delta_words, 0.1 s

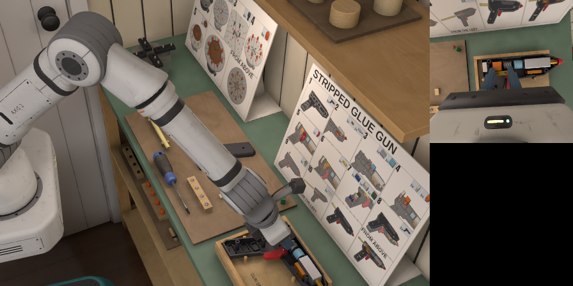R 146 968 716, 41 89 20, 43 0 -90, 28. Base. Camera 1035, 0 69 72, 100 0 0

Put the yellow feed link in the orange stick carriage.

R right 0 open 15 B500500500
